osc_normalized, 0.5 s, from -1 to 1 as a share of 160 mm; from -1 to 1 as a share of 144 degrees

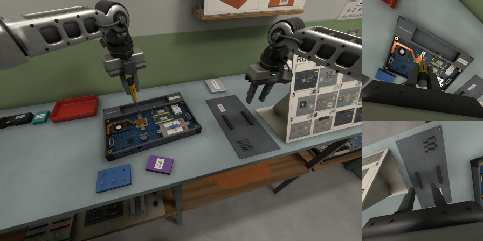R 533 -276 978, 0 0 -100, -17 98 0, 40. L 555 153 1009, 0 1 -100, 56 -83 -1, 21. Base. Camera 120 -2 1307, 69 -2 -72, -3 -100 0

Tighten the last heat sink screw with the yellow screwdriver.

[0.000, 0.000, 0.000, 0.000, 0.000, 0.000, 0.27, 0.008, -0.007, -0.001, 0.002, -0.002, -0.403, 1.00, 0.000, 0.000, 0.000]
